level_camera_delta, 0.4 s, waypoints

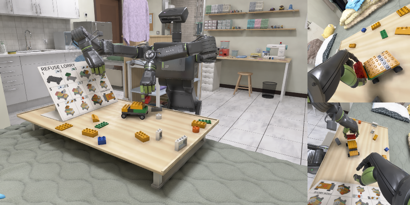R -281 200 1173, 3 89 45, 66 32 -67, 5, tips 15 32 124, 15 61 126, 6 44 75, -10 40 66, -21 39 59. L -44 312 1105, 1 100 1, 18 -1 98, 38, tips 15 -11 124, 15 -83 126, 6 -45 62, -10 -43 56, -22 -42 51. Base. Camera 529, 0 29 96, 100 0 0

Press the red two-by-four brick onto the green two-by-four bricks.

R619592461511495500501t500500500i501501500m500500500r500500501l500500501 L500500500500500500485t502471494i503530494m500500500r500501500l501501500 B500500500
